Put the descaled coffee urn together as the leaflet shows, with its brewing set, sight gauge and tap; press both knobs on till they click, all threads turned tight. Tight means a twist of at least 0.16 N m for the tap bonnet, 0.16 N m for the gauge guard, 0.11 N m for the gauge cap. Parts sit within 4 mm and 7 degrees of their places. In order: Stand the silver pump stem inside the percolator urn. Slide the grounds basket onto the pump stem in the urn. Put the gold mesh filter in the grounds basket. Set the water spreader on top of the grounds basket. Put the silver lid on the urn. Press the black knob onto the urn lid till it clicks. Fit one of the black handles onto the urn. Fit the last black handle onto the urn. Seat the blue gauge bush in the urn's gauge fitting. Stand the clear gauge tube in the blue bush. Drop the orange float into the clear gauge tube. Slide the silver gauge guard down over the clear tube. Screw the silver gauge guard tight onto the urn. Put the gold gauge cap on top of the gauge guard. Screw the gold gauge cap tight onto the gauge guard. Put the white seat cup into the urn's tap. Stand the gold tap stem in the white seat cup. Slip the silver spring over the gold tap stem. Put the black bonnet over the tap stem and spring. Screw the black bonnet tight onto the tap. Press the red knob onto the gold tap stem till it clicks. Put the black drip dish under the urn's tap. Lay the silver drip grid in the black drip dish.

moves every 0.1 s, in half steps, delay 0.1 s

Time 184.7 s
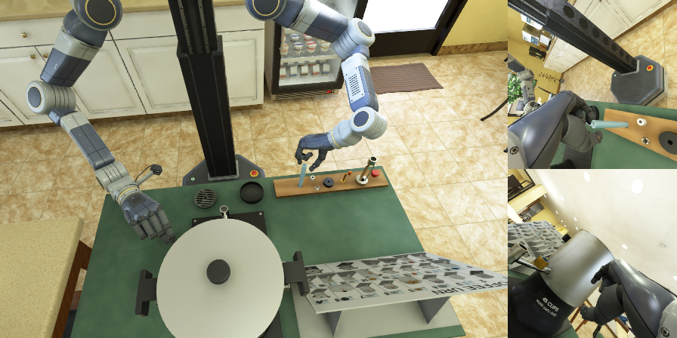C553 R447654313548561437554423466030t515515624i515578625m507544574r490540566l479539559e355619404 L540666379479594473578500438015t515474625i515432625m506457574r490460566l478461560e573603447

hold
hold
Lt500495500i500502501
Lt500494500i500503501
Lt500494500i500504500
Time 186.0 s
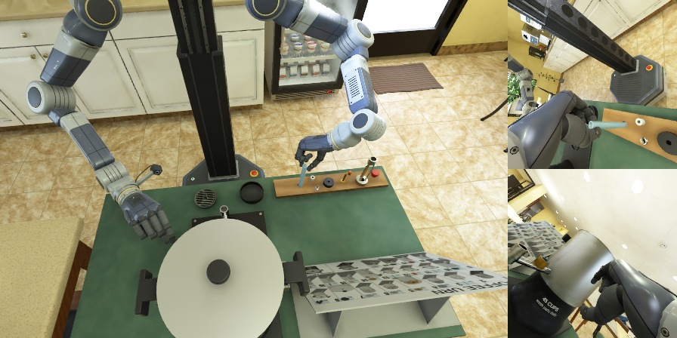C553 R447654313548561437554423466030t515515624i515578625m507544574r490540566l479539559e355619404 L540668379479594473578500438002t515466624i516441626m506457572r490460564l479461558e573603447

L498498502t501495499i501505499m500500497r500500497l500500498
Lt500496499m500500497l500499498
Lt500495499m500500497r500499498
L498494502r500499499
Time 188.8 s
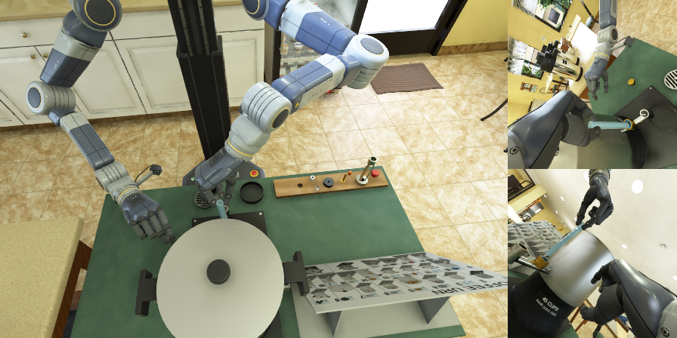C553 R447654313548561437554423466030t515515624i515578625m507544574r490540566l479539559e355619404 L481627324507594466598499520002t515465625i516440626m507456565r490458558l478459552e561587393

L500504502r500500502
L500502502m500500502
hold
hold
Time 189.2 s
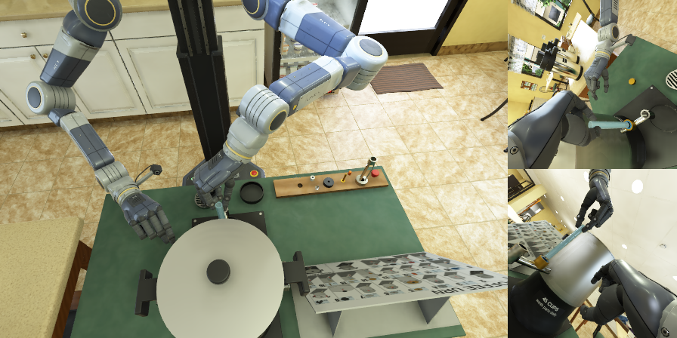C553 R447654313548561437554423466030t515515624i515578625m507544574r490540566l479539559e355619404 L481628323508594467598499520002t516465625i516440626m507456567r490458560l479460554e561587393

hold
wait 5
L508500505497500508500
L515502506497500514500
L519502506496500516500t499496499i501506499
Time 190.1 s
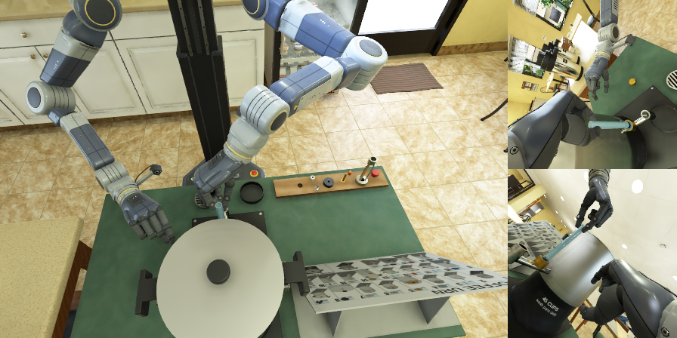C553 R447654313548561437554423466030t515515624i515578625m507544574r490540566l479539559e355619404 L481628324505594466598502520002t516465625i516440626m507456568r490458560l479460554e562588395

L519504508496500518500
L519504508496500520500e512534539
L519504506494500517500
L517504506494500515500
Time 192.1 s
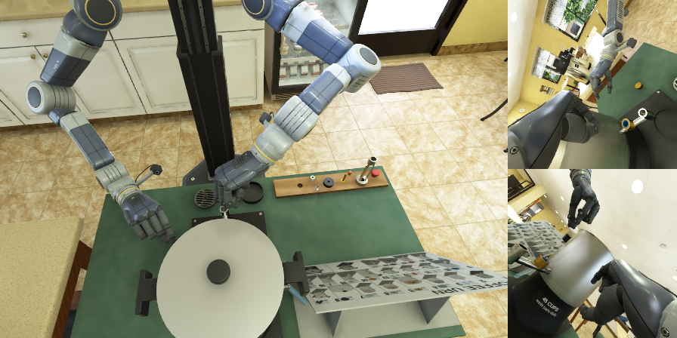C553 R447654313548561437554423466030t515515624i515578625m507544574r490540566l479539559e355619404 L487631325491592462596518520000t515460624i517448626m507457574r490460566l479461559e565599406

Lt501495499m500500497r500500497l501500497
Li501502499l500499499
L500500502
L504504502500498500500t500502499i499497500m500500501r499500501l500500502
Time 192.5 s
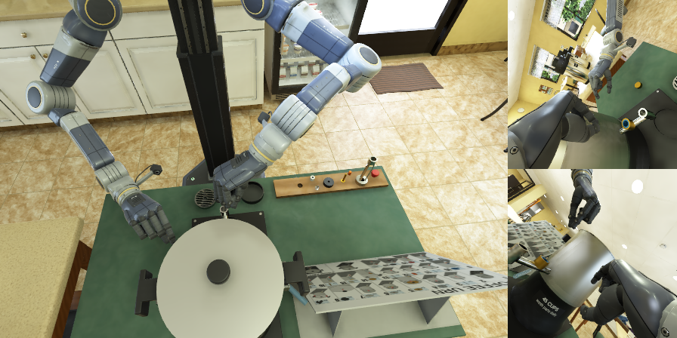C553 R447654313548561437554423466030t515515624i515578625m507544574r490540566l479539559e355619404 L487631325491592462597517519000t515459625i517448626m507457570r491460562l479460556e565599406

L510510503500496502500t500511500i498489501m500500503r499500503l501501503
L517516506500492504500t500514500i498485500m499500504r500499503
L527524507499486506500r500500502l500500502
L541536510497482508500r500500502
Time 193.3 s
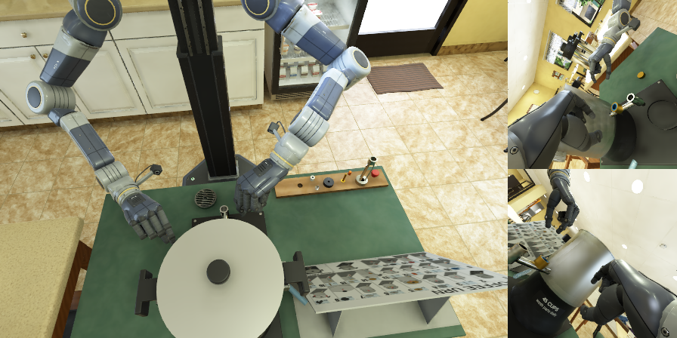C553 R447654313548561437554423466030t515515624i515578625m507544574r490540566l479539559e355619404 L500644327491590458588526539014t515473624i515433626m506457574r490460566l479461560e566611423

L557584494493468511500
L548584485493470511500
L537582478493472509500
L525578471495476508500
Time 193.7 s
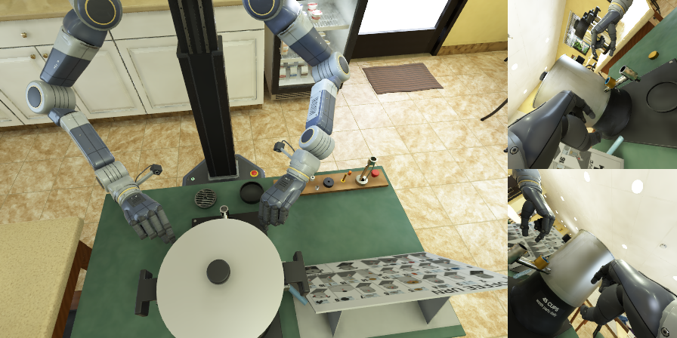C553 R447654313548561437554423466030t515515624i515578625m507544574r490540566l479539559e355619404 L512662325493587451574537556014t515473624i515433626m506457574r490460566l479461560e558623437

L516570467495482506500
L508560467496488504500
L503550468496490502500
L501538472
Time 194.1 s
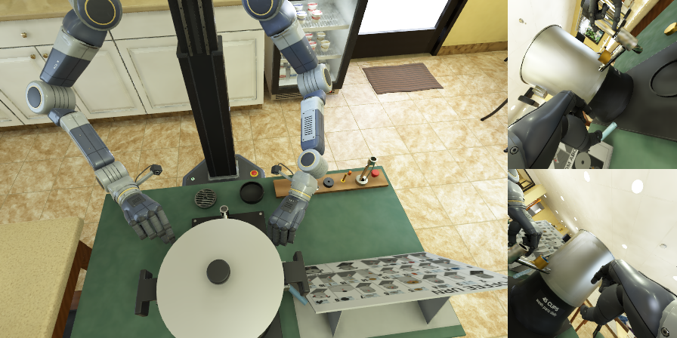C553 R447654313548561437554423466030t515515624i515578625m507544574r490540566l479539559e355619404 L517679317496585447563543565014t515473624i515433626m506457574r490460566l479461560e545632434

L499530476498496500500
L498522480
L498514486
L499508490
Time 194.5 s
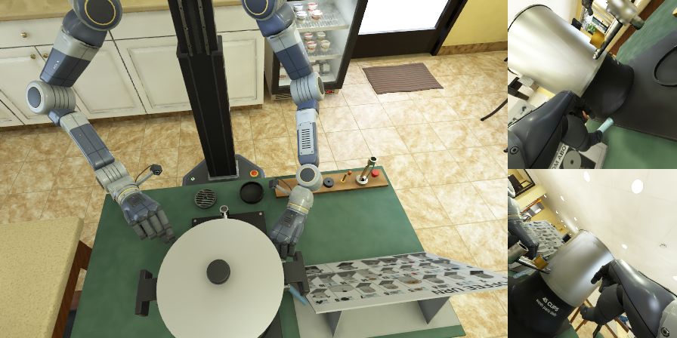C553 R447654313548561437554423466030t515515624i515578625m507544574r490540566l479539559e355619404 L516685312498584447561544566014t515473624i515433626m506457574r490460566l479461560e542633429

L499504494
hold
L500498502
hold
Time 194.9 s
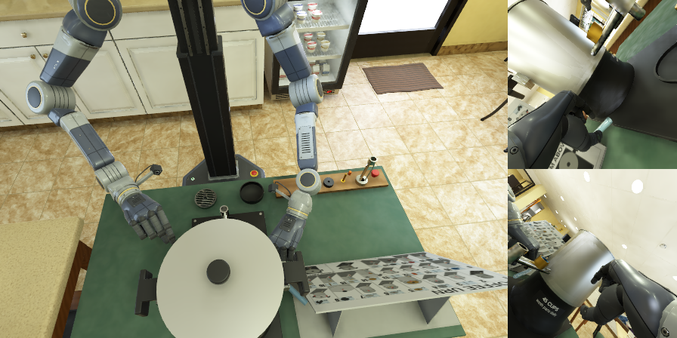C553 R447654313548561437554423466030t515515624i515578625m507544574r490540566l479539559e355619404 L516687310498584446561544566014t515473624i515433626m506457574r490460566l479461560e540633427

hold
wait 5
L499508494
L496518485
L494524481
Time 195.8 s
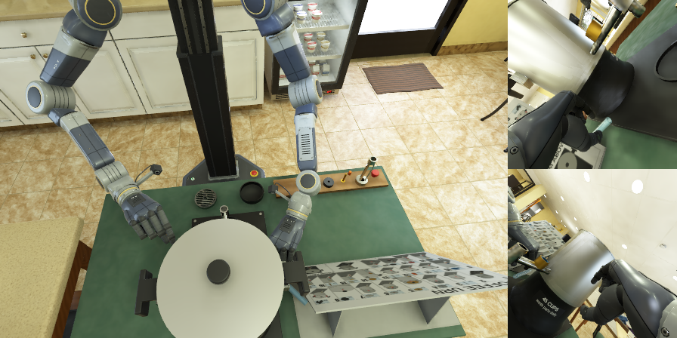C553 R447654313548561437554423466030t515515624i515578625m507544574r490540566l479539559e355619404 L516689308498584446561544566014t515473624i515433626m506457574r490460566l479461560e539633425

L494524481500498502500
L496520485
L499514492500500500500
L501512494
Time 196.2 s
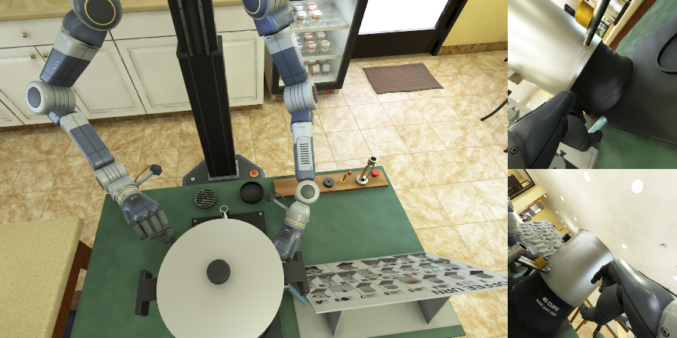C553 R447654313548561437554423466030t515515624i515578625m507544574r490540566l479539559e355619404 L515694305497584447560544567014t515473624i515433626m506457574r490460566l479461560e536633420

L501512494
hold
hold
hold
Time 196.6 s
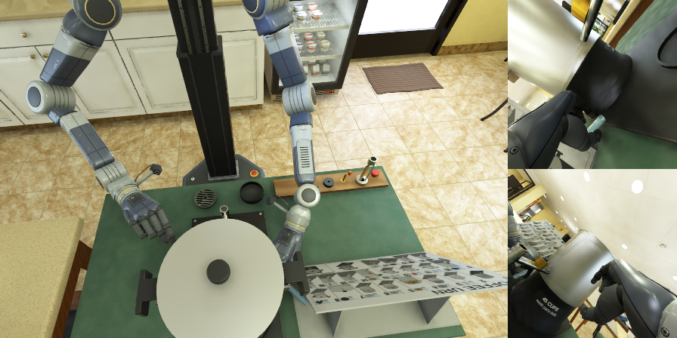C553 R447654313548561437554423466030t515515624i515578625m507544574r490540566l479539559e355619404 L515695304497584446560544567012t514471624i515433626m506457574r490460566l479461560e535633418

Lt501498501i500504500
Lt501497501i500505500
Lt501497501i500505500
L498502502t501496500i500506500
Lt501496500i501506500
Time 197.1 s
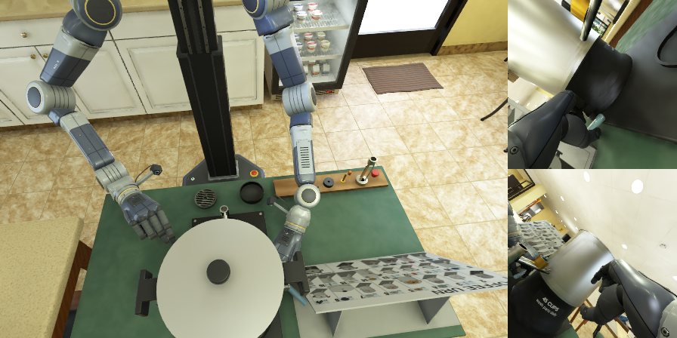C553 R447654313548561437554423466030t515515624i515578625m507544574r490540566l479539559e355619404 L515695303497584447560544567004t514467624i515438626m506457574r490460566l479461560e535633418

Lt501500500i500502500
Lt501496499i501506498m500500499r500500499l500500499
Lt502493498i501509497m501500497r500500497l501500497
Li501508497
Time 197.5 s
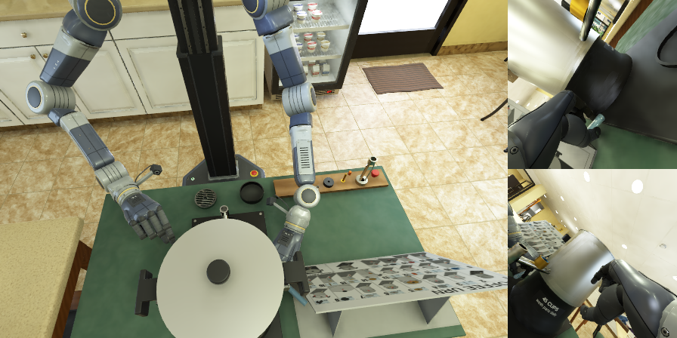C553 R447654313548561437554423466030t515515624i515578625m507544574r490540566l479539559e355619404 L515695303497584446560544567003t514466624i516439626m506457574r490460566l479461559e534633417

Lt501492498i501509497m500500497r500500497l501500497
Lm500500497r500500497l500500498
Lt502492498m500500497l500500498
Lm500500497r500500497l500499498
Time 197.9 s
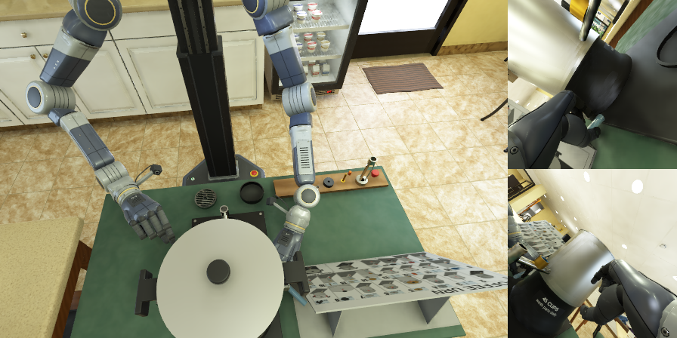C553 R447654313548561437554423466030t515515624i515578625m507544574r490540566l479539559e355619404 L515695303497584447560544567002t514466624i515440626m507456569r490460561l479461555e534633418

hold
L500498504m500500497r500499498l500499498
L497496506498502498500
L497494508496506496500t502494498i501507498m500499498r500499499l500499499
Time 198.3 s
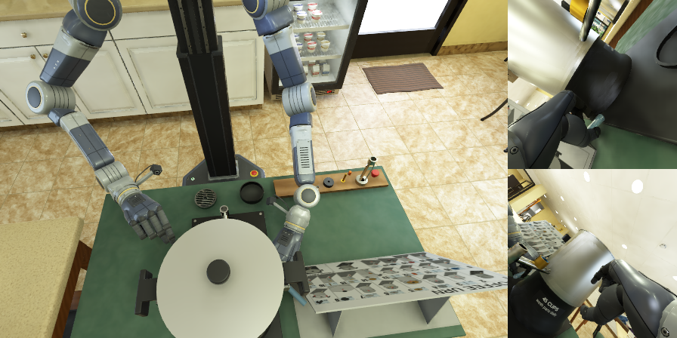C553 R447654313548561437554423466030t515515624i515578625m507544574r490540566l479539559e355619404 L515695304498584446561544566003t514466624i516440626m507456566r490459559l478460553e534633418

L497492512496508496500t501495499i501505499m500499500r500499500
L498490516494512495500m500500501l500500501e511498507
L498490520494518495500m500500502r500500501
L497490526496524496500l501501502
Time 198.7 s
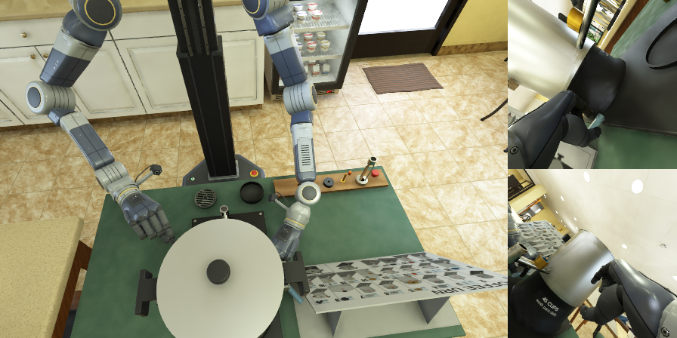C553 R447654313548561437554423466030t515515624i515578625m507544574r490540566l479539559e355619404 L514694306496583444567544560003t515466625i516439626m507456566r490458559l478459553e536634420

L495492530496528496500
L496494534498530496500
L496496540498530496500
L495496546501528494500
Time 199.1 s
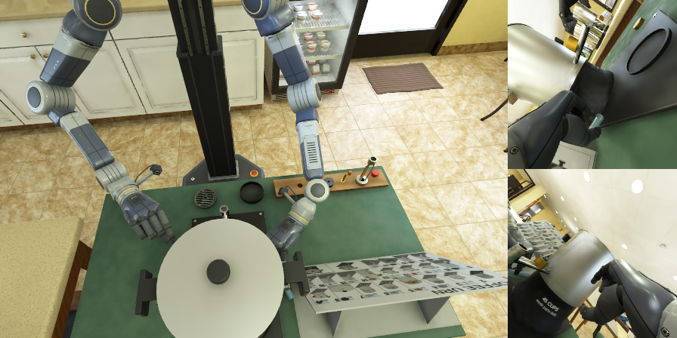C553 R447654313548561437554423466030t515515624i515578625m507544574r490540566l479539559e355619404 L513692314486582444581542541004t515466625i516439626m507456567r490459560l479460555e539632422

L495498550503526492500t501494498i501507498r500500501
L496498552503520490500t501493498r499500500e517498526
L496498556505514488500i501508498l500499499e516500536
L496498558505508487500t500493498m500500499r500499499
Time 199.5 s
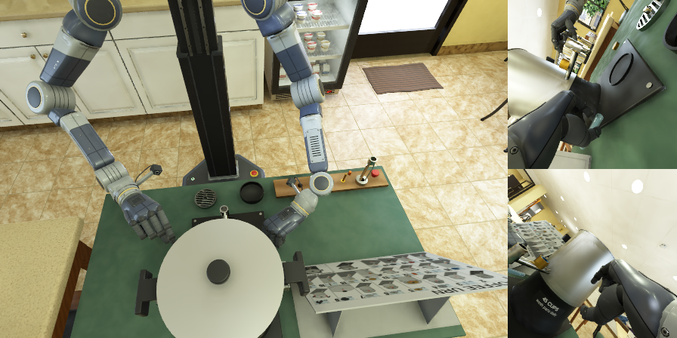C553 R447654313548561437554423466030t515515624i515578625m507544574r490540566l479539559e355619404 L512692324483584448589536529003t515466624i516440626m507456567r490459560l479460555e542632426

L498498558506502485500r500499499
L500500556508494485500t500492497i501509497m500500498r500499498l500500499
L503500551508486485500t501492498e485510561
L503500545507478487500l500500499e480510560
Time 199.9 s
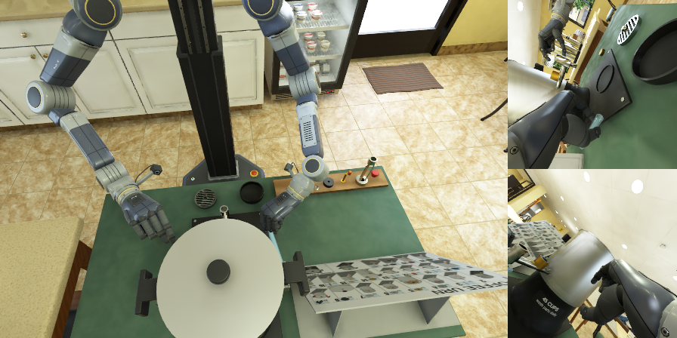C553 R447654313548561437554423466030t515515624i515578625m507544574r490540566l479539559e355619404 L512693337496588452591523534003t514466624i516440626m507456565r490458558l478459553e540635442

L504500537507472489500i501508498
L507500529509466491500e475506546
L510500521509464493500e494498536
L510500519507462493500e503494528
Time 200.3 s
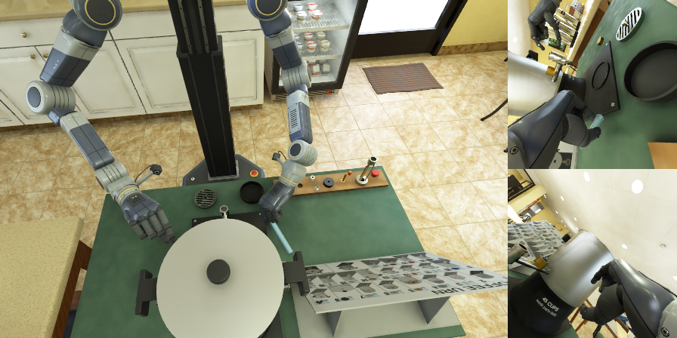C553 R447654313548561437554423466030t515515624i515578625m507544574r490540566l479539559e355619404 L514693344513590459582514556003t515466625i515440626m507456565r490458558l478459553e535636453

L510502517507462495500t501493498i501507498e493498525
L510502517507462495500t501494498i501506498e482504520
L510502517509464495500m500500501r500500501l501500501e489502513
L512500515508464497500i501505498m500500502e502498504
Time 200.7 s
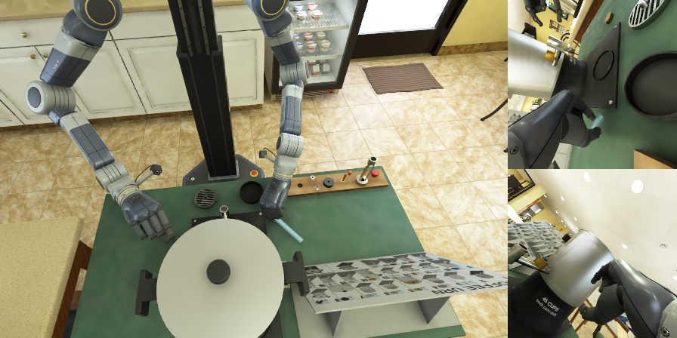C553 R447654313548561437554423466030t515515624i515578625m507544574r490540566l479539559e355619404 L517693347526591467566508575004t515466624i516440626m507456565r490458558l478459553e534636457

L512502515508464497500r500501502l501501501e504498498
L511504513506466497500l500501501e498502496
L509504511506472499500e492504495
L507506509504478498500e490504495
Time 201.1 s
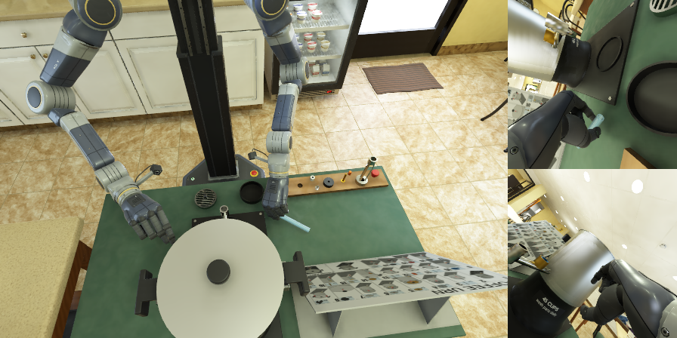C553 R447654313548561437554423466030t515515624i515578625m507544574r490540566l479539559e355619404 L520694351535592482543502590003t515466624i516440626m507456567r490459560l478460554e534636457

L505506507504482500500e492504495
L503508506
L504508504502496500500e505500494
L502506502e511498493
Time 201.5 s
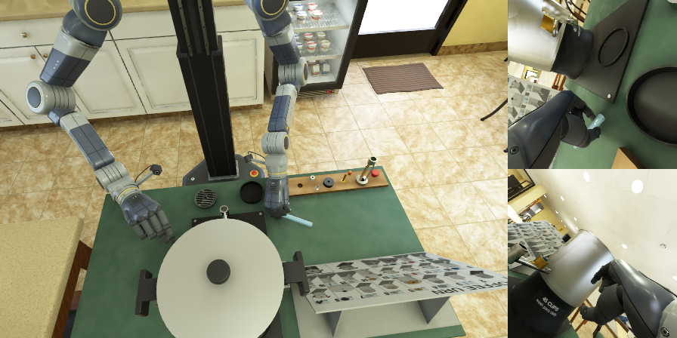C553 R447654313548561437554423466030t515515624i515578625m507544574r490540566l479539559e355619404 L520696352536592486535500594003t515466624i516440626m507456567r490459560l478460554e533636457

L500504502e511496493
hold
L500502502
hold
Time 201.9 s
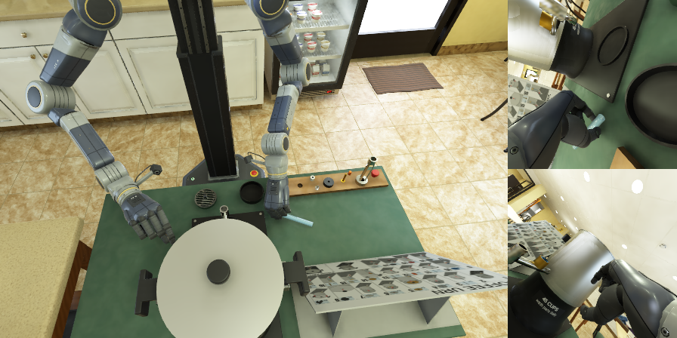C553 R447654313548561437554423466030t515515624i515578625m507544574r490540566l479539559e355619404 L521696352536592487535500594003t515466624i516440625m507456567r490459560l478460554e535636456

Li501506499
Lt500492498i501507498
Lt500491498i501508498m500500499r500499499l501499499
L500500502t500493498i501506498l500499499e511498495
Lt500498500i500502500r500500499l500500499e513496495
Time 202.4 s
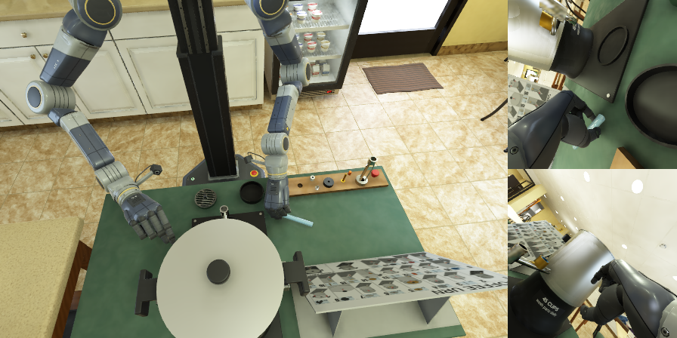C553 R447654313548561437554423466030t515515624i515578625m507544574r490540566l479539559e355619404 L520696352536592487535500594003t514466624i516440626m507456566r490458559l478459554e536636456

Lt501501500i500499500m500500501r500501501l500501501
Lt501502500i500498500
Lt501503500i500496500
Lt500504500i499495500
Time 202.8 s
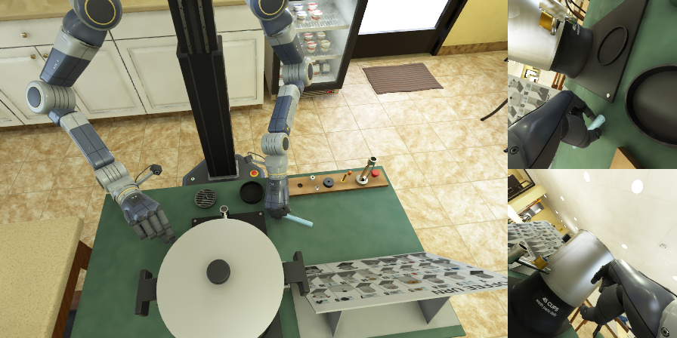C553 R447654313548561437554423466030t515515624i515578625m507544574r490540566l479539559e355619404 L521696352536592487535500594007t515469625i516439625m507456567r490459560l478460555e537635455

Lt500508500i499490500m500500502r500500502l500500502
Li499490500l501501502
Lt501506500i500492500m499500502r500500502l501501503
Lm499500502r500500502
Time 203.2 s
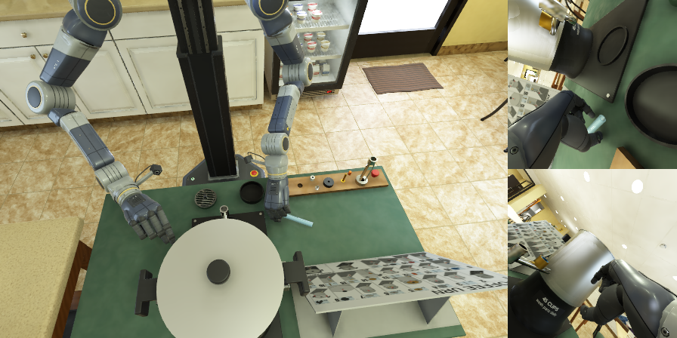C553 R447654313548561437554423466030t515515624i515578625m507544574r490540566l479539559e355619404 L521696352536592487535500594019t514476625i515429625m507456569r490459562l479461557e537635455

Lm500500502r500500502l500500502
L504498500t501500500i500501500m500501505r500501503l500500502
L506496501500500502500t500494499i500504499m500501503e517494494
L510496499502500504500t500493499i500505499m500500499r500500499l500499499e527490489
